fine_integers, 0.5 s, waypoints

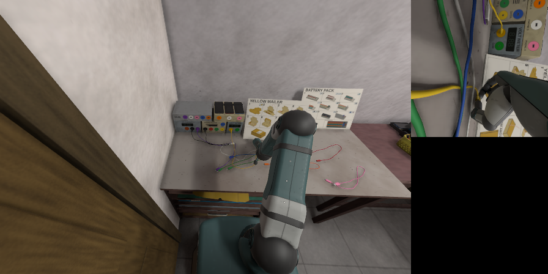R 645 -196 7, 38 -65 -66, 89 45 6, 0, tips 17 36 106, 19 57 108, 6 43 66. Base. Camera 20 176 757, 68 3 -74, 4 -100 0
64454,-19647,655,12521,19745,-4924,0,1723,3608,10626,1910,5707,10836,645,4336,6600,0,0,0

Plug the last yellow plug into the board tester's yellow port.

66200,-11444,6864,7788,21325,-6600,0,2013,5415,9489,2211,3904,9541,646,4438,6336,11,0,-3
